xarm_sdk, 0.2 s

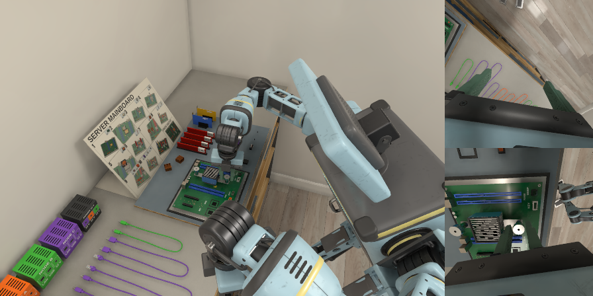R 424 -280 71, 0 0 -100, -95 32 0, 28. L 526 199 299, 0 0 -100, 0 100 0, 110. Base. Camera 585 462 947, -14 -71 -69, -98 18 0
right.set_servo_cartesian([424.5, -279.8, 71.1, -179.9, 0.0, -108.5])
right.set_gripper_position(216)
left.set_servo_cartesian([525.6, 199.4, 299.5, 180.0, 0.0, -180.0])
left.set_gripper_position(850)
base.move(0.0, 0.0, 0.0)

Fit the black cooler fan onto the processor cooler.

right.set_servo_cartesian([423.5, -285.4, 84.6, -179.8, 0.0, -108.5])
left.set_servo_cartesian([525.5, 199.5, 299.7, 180.0, 0.0, -180.0])
base.move(-0.1, -0.1, 0.0)
